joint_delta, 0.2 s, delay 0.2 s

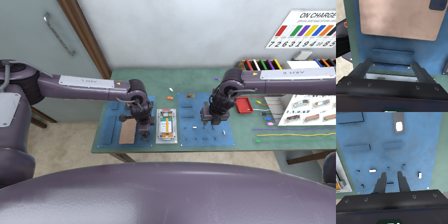R joints 96 47 -122 113 -63 -7 -27, 398 -203 59, 0 0 -100, 2 -100 0, 27. L joints 82 31 -112 106 -66 -14 75, 383 105 20, 0 0 -100, 100 2 0, 104. Torso joints 768. Base. Head 0 60. Camera 122 -1 659, 49 0 -87, 0 -100 0

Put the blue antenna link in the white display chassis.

L499500499502502494502482 B500500500
